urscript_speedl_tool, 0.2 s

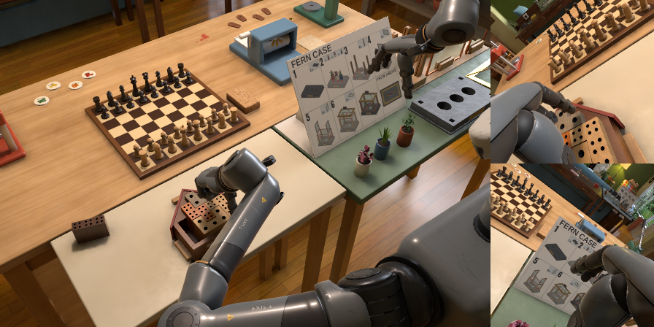R 333 623 896, -1 100 1, -47 -1 88, 96, tips 17 -13 122, 29 106 123, 6 107 125, -18 107 121. L -79 866 740, -1 100 0, 73 0 -69, 61, tips 16 6 124, 28 -99 126, 6 -44 69, -13 -41 62. Base. Camera 1761, -1 71 71, 100 1 0

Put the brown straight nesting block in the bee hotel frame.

speedl(in_tool([0.000, 0.000, 0.000, 0.00, 0.00, 0.00]), a=5) # right
rq_move(0) # right
set_thumb([0.000, 0.000, 0.000]) # right
set_index([0.000, 0.000, 0.000]) # right
set_middle([0.000, 0.000, 0.000]) # right
set_ring([0.000, 0.000, 0.000]) # right
speedl(in_tool([-0.153, -0.130, -0.018, 0.00, 0.00, -0.75]), a=5) # left
rq_move(91) # left
set_thumb([0.005, 0.004, 0.000]) # left
set_index([0.000, 0.000, 0.000]) # left
set_middle([0.000, 0.003, 0.018]) # left
set_ring([0.001, -0.001, 0.013]) # left
set_base([0.000, 0.000, 0.00])
